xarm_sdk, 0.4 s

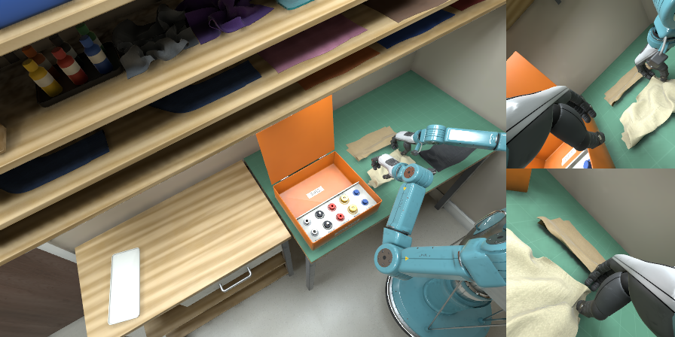R 581 -103 15, -2 0 -100, 100 3 -2, 31, tips 15 24 124, 21 70 125, 4 70 125. L 484 120 152, 18 -1 -98, -98 7 -18, 31, tips 15 -24 125, 21 -70 125, 4 -70 125. Base. Camera 115 719 1178, 54 -14 -83, -47 -87 -16
right.set_servo_cartesian([581.5, -103.3, 15.2, -179.1, -0.1, 91.5])
right.set_gripper_position(274)
right.move_thumb(15.2, 24.0, 124.0)
right.move_index(21.3, 70.0, 125.1)
right.move_middle(3.9, 70.0, 125.1)
left.set_servo_cartesian([484.0, 120.3, 152.4, -169.8, 0.1, -94.0])
left.set_gripper_position(275)
left.move_thumb(15.2, -23.8, 124.5)
left.move_index(20.8, -69.8, 125.0)
left.move_middle(4.0, -69.8, 125.2)
base.move(0.0, 0.0, 0.0)

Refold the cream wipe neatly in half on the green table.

right.set_servo_cartesian([580.8, -104.3, 11.5, -179.1, -0.1, 91.5])
right.set_gripper_position(277)
right.move_thumb(15.2, 23.7, 125.0)
right.move_index(21.3, 70.2, 125.2)
right.move_middle(3.9, 70.2, 125.2)
left.set_servo_cartesian([483.9, 120.3, 152.4, -169.7, 0.1, -94.0])
left.set_gripper_position(280)
left.move_thumb(15.4, -23.2, 123.7)
left.move_index(20.8, -69.9, 125.0)
left.move_middle(4.0, -70.0, 125.3)
base.move(-0.2, 0.0, 0.0)
